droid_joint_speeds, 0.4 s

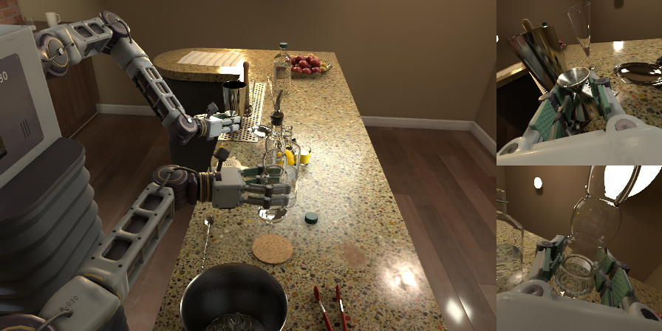R joints 56 23 -83 107 -26 -66 -95, 634 93 182, 96 27 -9, 28 -96 2, 60. L joints 16 91 -59 121 -11 -86 -54, 456 624 79, 54 81 -23, 83 -55 -1, 38. Torso joints 480. Camera 624 -573 644, -7 85 -53, 100 9 1

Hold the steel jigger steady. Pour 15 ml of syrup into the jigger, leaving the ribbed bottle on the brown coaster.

[-0.12, -0.01, -0.07, -0.15, -0.21, 0.08, 0.19, 0.55, 0.01, 0.00, 0.02, -0.08, 0.08, 0.01, 0.00, 0.73, 0.000]
